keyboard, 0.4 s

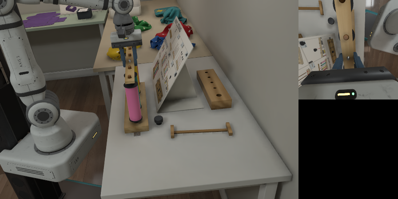R -113 419 954, 0 100 0, -100 0 -6, 32. Camera 623, -5 53 85, 100 9 0

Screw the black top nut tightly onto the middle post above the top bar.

> r1 z18
